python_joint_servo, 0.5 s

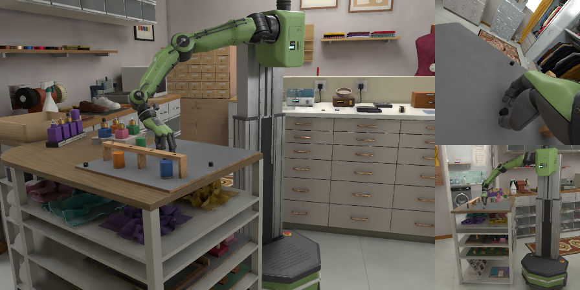R joints -58 74 46 57 59, 147 -656 912, 0 1 -100, 94 33 1, 28, tips 14 26 125, 24 69 125, 6 68 126, -10 40 66. Torso joints 825. Base. Camera 1358 -1201 1260, -82 52 -24, 54 84 -2
arm.servo_j([-1.011, 1.294, 0.799, 0.991, 1.023])
arm.gripper.move(0.028)
arm.move_thumb(0.014, 0.026, 0.125)
arm.move_index(0.024, 0.069, 0.125)
arm.move_middle(0.006, 0.068, 0.126)
arm.move_ring(-0.010, 0.040, 0.066)
torso.move(0.825)
base.move(0.000, 0.000, 0.000)

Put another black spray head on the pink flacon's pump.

arm.servo_j([-1.009, 1.287, 0.808, 0.970, 1.014])
arm.gripper.move(0.017)
arm.move_thumb(0.015, 0.032, 0.125)
arm.move_index(0.024, 0.064, 0.125)
arm.move_middle(0.007, 0.062, 0.126)
arm.move_ring(-0.010, 0.039, 0.065)
